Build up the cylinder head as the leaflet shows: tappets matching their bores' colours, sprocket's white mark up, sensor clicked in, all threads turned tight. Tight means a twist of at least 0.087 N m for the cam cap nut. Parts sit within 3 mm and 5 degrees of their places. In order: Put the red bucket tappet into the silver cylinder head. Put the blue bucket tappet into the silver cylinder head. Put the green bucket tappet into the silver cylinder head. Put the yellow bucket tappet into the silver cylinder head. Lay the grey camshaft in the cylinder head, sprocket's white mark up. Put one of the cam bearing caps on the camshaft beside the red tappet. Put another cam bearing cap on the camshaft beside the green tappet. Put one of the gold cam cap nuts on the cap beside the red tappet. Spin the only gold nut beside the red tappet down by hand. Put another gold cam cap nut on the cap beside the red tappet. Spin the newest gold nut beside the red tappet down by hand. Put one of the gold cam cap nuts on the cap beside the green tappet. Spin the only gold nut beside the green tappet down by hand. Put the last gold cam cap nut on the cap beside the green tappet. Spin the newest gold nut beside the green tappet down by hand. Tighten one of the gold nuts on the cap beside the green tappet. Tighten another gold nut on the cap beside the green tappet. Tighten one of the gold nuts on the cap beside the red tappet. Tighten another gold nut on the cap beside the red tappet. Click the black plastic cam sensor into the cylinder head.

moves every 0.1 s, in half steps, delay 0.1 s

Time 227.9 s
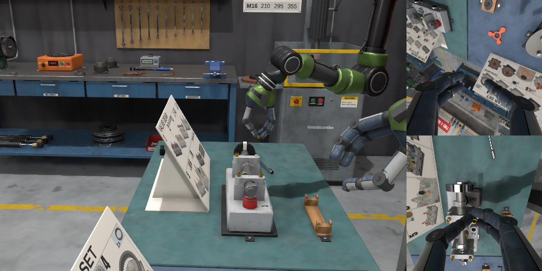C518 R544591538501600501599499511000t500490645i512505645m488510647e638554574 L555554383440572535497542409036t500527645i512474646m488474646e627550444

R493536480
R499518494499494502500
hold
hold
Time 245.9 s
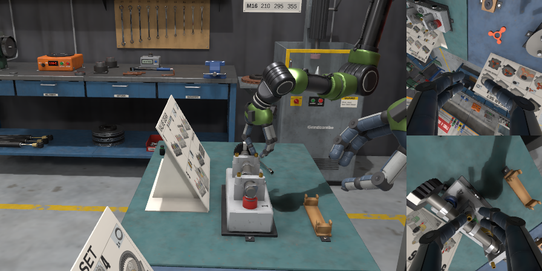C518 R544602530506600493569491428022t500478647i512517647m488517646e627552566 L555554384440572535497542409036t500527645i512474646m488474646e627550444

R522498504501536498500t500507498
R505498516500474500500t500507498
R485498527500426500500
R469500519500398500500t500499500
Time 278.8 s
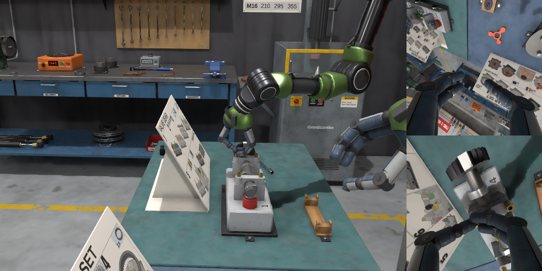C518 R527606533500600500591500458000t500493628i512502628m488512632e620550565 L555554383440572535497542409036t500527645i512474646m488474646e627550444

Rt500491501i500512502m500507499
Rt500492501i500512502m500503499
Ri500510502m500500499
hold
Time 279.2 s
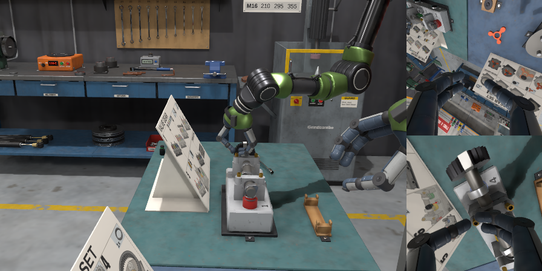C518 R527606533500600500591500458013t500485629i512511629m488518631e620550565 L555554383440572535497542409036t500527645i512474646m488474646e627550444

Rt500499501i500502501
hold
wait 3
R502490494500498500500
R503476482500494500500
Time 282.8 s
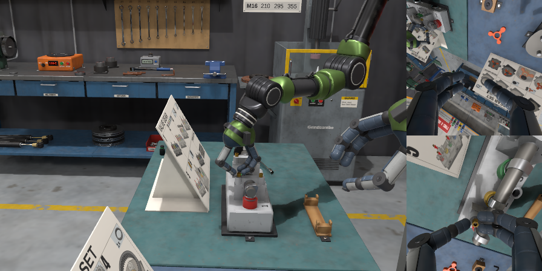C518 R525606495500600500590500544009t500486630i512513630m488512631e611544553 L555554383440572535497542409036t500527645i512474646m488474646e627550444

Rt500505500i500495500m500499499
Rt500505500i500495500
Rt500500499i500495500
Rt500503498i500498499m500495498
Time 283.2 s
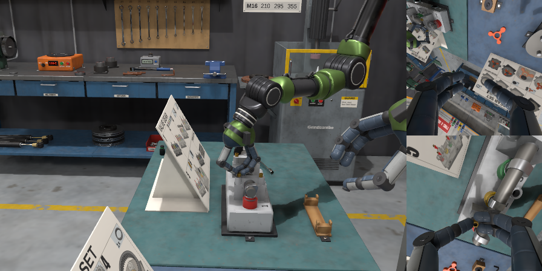C518 R525606495500600500590500544002t500491630i512507631m488513631e611544553 L555554383440572535497542409036t500527645i512474646m488474646e627550444

R503498502t500509493i500495496m500489495
Rt500514490i500492494m500485493
Ri500492494m500485491
Rt500512491m500484490
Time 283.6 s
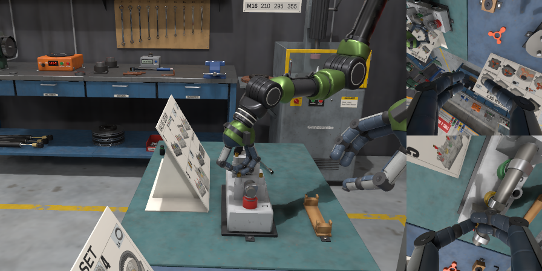C518 R525606495500600500590500544000t500493628i512502627m488512632e611544553 L555554383440572535497542409036t500527645i512474646m488474646e627550444

Rt500512492i500495497
Rm500483490
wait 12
Rt500512493m500482489
hold
hold
R503498502499516502500
R503498502499532502500
R503500502499544502500
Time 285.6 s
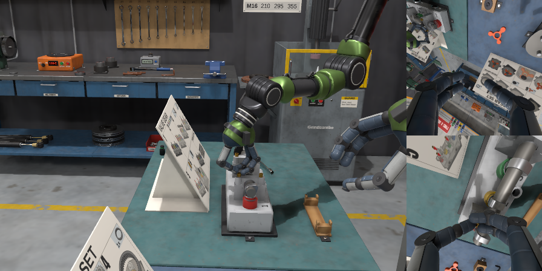C518 R525606495500600500592500539000t500494628i512501627m488512632e611544553 L555554383440572535497542409036t500527645i512474646m488474646e627550444

R503500502500546500500
R505500504500546500500i500495497m500481488
R503498502500542500500
R503498502500530500500
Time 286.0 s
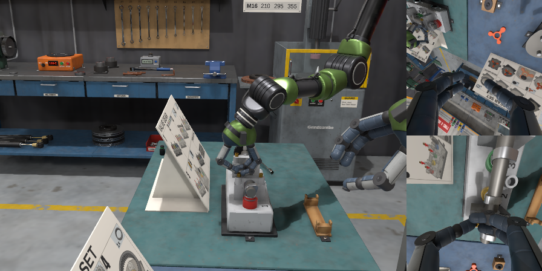C518 R525606495500600500599500513000t500494628i512501627m488512632e611544551 L555554383440572535497542409036t500527645i512474646m488474646e627550444

hold
hold
hold
R504500501500516500500
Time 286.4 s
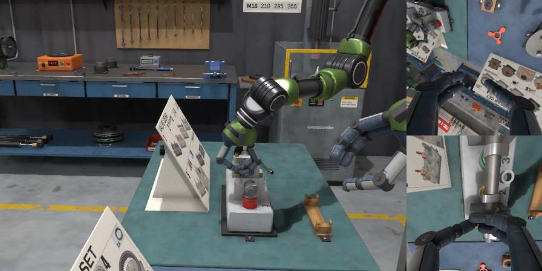C518 R525606495500600500600500503000t500494628i512501627m488512632e610543550 L555554383440572535497542409036t500527645i512474646m488474646e627550444

R504500501500532500500
R504500501500544500500t500511494m500481487
R504500501500546500500
R504500501500546500500
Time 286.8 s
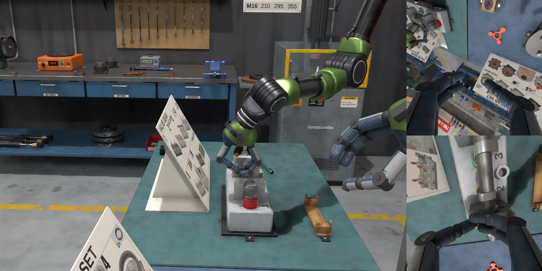C518 R525606495500600500599500485000t500494628i512501627m488512632e609542548 L555554383440572535497542409036t500527645i512474646m488474646e627550444

R504500501500544500500
R504500501500530500500
R504500501500516500500
hold
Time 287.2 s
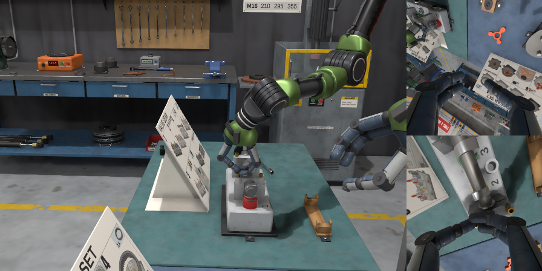C518 R526606495500600500593500463000t500493629i512501628m488512632e607540545 L555554383440572535497542409036t500527645i512474646m488474646e627550444

R503500502
hold
R503500502500502500500t500512493i500495496m500481486
R504500501500516500500
R504500501500530500500
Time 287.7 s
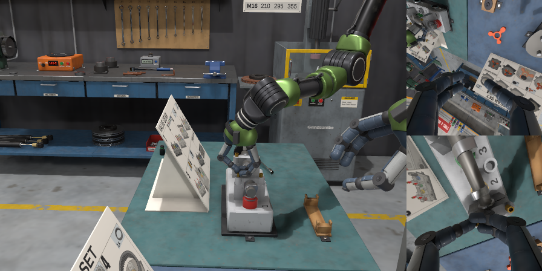C518 R526606495500600500592500461000t500493629i512501628m488512632e607540545 L555554383440572535497542409036t500527645i512474646m488474646e627550444

R506500502500540500500
R506500502500544500500
R506500502500546500500
R506500502500544500500
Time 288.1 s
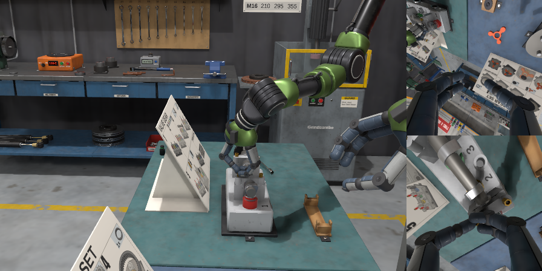C518 R526606495500600500581500441000t500493629i512501628m488511631e605537542 L555554383440572535497542409036t500527645i512474646m488474646e627550444

R506500502500532500500
hold
hold
hold
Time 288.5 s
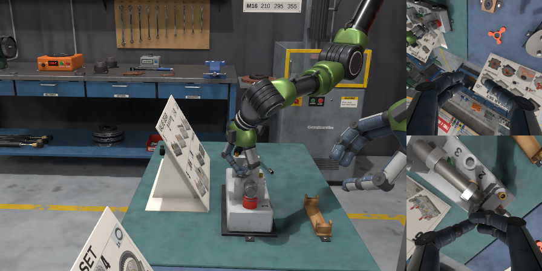C518 R526606495500600500569500428000t500493629i512501628m488511631e602534539 L555554383440572535497542409036t500527645i512474646m488474646e627550444

R506502502500510500500
R506502502500518500500
R506502502500526500500
R506502502500526500500
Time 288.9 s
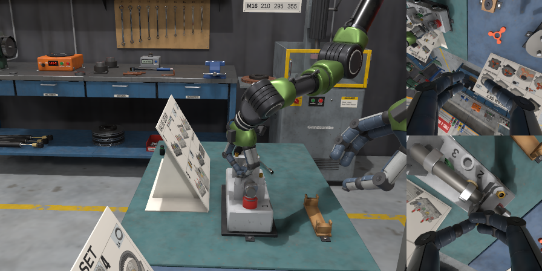C518 R526606495499600500564500423000t500493629i512501628m488511631e601533538 L555554383440572535497542409036t500527645i512474646m488474646e627550444

hold
R506502502498510499500
hold
hold
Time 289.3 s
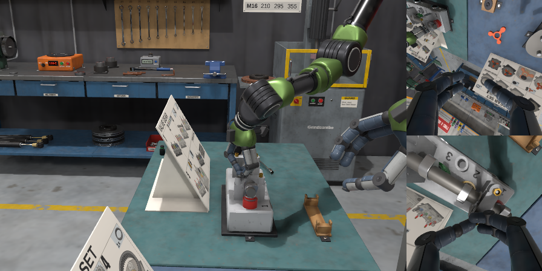C518 R526606495499600500556500417000t500493629i512501628m488511631e600532537 L555554383440572535497542409036t500527645i512474646m488474646e627550444

hold
R506502502500508500500
R506502502500518500500
R506502502500524500500
R506502502501526498500
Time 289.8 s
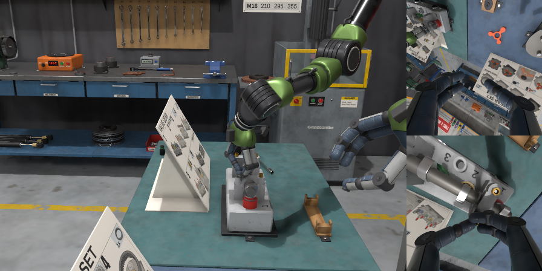C518 R526606495499600500553500415000t500493629i512501628m488511631e599531536 L555554383440572535497542409036t500527645i512474646m488474646e627550444

hold
R504502501500510500500
hold
hold
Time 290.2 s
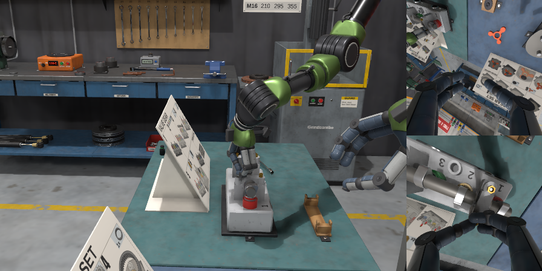C518 R526606495500600500542500409000t500493629i512501628m488511631e597528534 L555554383440572535497542409036t500527645i512474646m488474646e627550444

hold
R504502501498514499500
R504502501498526499500
R504502501500526500500
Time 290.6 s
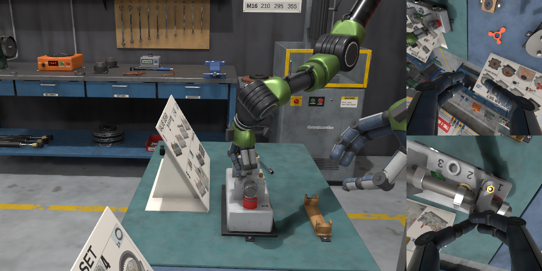C518 R526606495500600500538500408000t500493629i512501628m488511631e597528534 L555554383440572535497542409036t500527645i512474646m488474646e627550444

R504502501
hold
hold
R504502501498512499500t500511494m500481486
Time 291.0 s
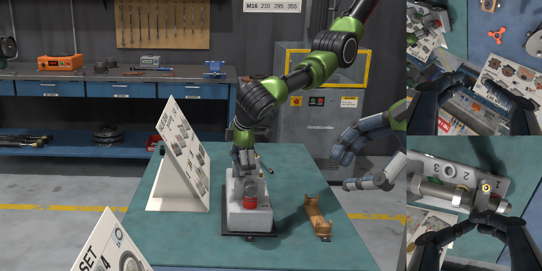C518 R526606495499600500530501405000t500493629i512501628m488511631e594525533 L555554383440572535497542409036t500527645i512474646m488474646e627550444

R504502501498520499500
R504502501498520499500
hold
R504502501
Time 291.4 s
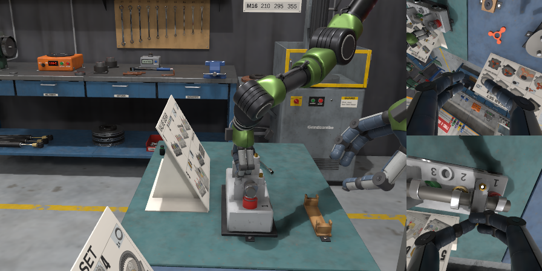C518 R527606494500600500521500402000t500493629i512500628m488511631e593523531 L555554383440572535497542409036t500527645i512474646m488474646e627550444

hold
hold
R503498502500500500500
hold
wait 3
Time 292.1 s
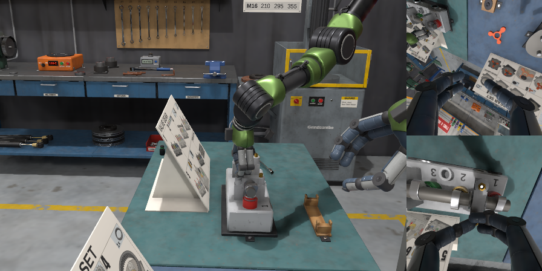C518 R527606494500600500521500402000t500493629i512500628m488511631e592522531 L555554383440572535497542409036t500527645i512474646m488474646e627550444

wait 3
Rt500508496i500496497m500486490
Rt500502499i500499499m500495498
Rt500499500i500501500m500501500
Rt500497500i500503500m500503500
Rt500495500i500504500m500504500
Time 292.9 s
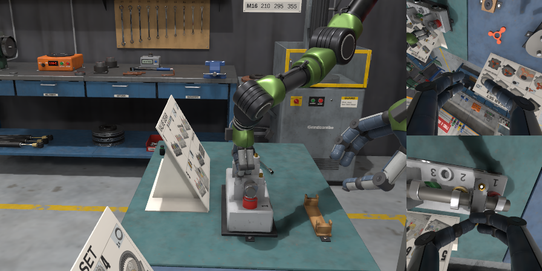C518 R527606494500600500521500402000t500493629i512502628m488511631e592522531 L555554383440572535497542409036t500527645i512474646m488474646e627550444

Rt500492501i500511501m500508500
Rt500492501i500512502m500505500
Ri500511502m500502499
hold
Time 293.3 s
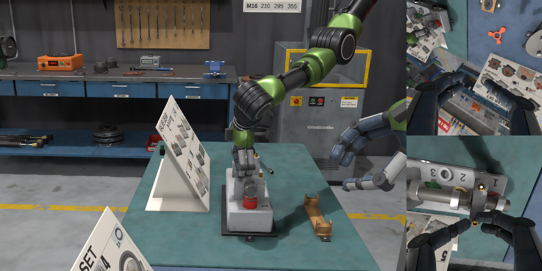C518 R527606494500600500520500402013t500485630i512512629m488518631e592522531 L555554383440572535497542409036t500527645i512474646m488474646e627550444

Ri500503501
Rt500499500
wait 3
R503494502500498500500
R506484502500492500500
R509476502500482500500
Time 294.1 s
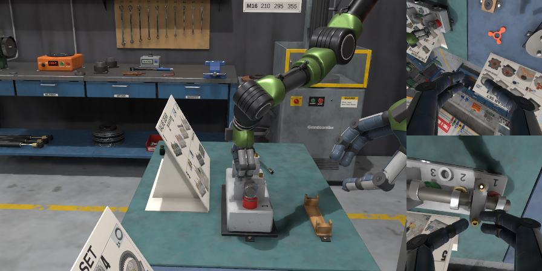C518 R527606494500600500521500402017t500482630i512516630m488517631e592522531 L555554383440572535497542409036t500527645i512474646m488474646e627550444

R514476501500464500500
R516480502500446500500
R519486501500434500500
R518488503499428502500
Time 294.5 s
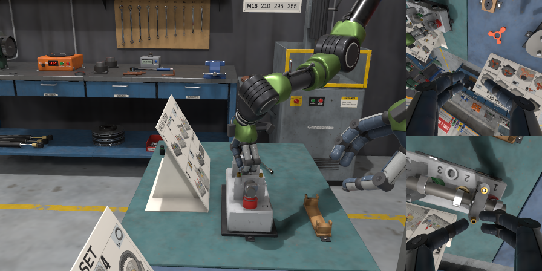C518 R528602494500600500538500408017t500482630i512516630m488517631e598529535 L555554383440572536497542409036t500527645i512474646m488474646e627550444

R518490503499428502500
R518492503499428502500
R516494502500428500500
R516494502500426500500
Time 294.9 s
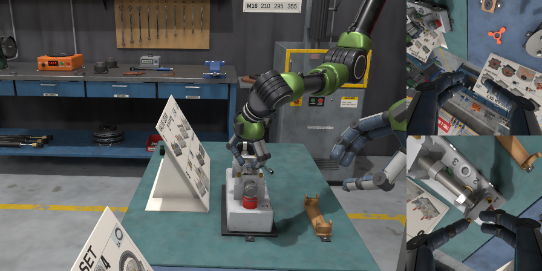C518 R531600494500600500574500432017t500482630i512516630m488517631e607538542 L555554383440572536497542409036t500527645i512474646m488474646e627550444

R516494502500426500500
R516494502499428502500
R518496503499428502500
R518496503499428502500
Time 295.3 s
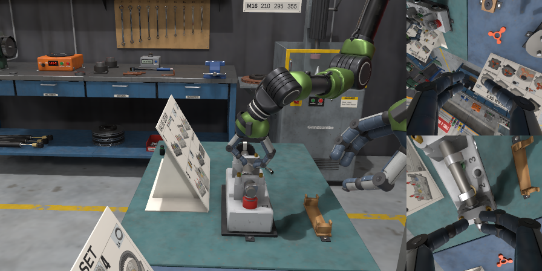C518 R533599494500600500596500471017t500482630i512516630m488517631e614544548 L555554383440572536497542409036t500527645i512474646m488474646e627550444

R518496503500428500500
R519496501500428500500
R519498501499432502500
R518500503499438502500
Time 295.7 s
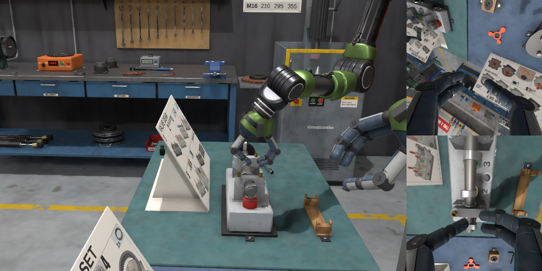C518 R536599494500600500599500515017t500482630i512516630m488517631e618547554 L555554383440572536497542409036t500527645i512474646m488474646e627550444

R518506503500450500500
R516510502498462499500
R512510501498478499500
hold
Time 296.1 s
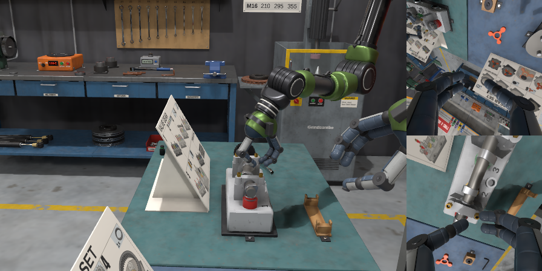C518 R539600494500600500589500546017t500482630i512516630m488517631e621549558 L555554383440572535497542409036t500527645i512474646m488474646e627550444

hold
hold
R503510502
R502520504
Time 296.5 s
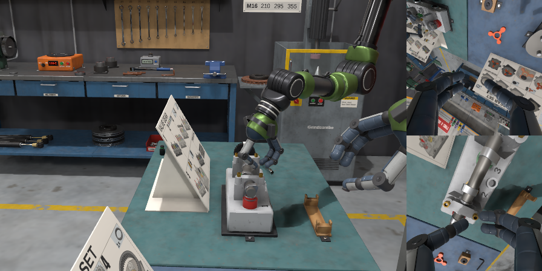C518 R540601494500600500587500549017t500482630i512516630m488517631e622549558 L555554383440572535497542409036t500527645i512474646m488474646e627550444

R502528504
R500526503
R502518501
hold
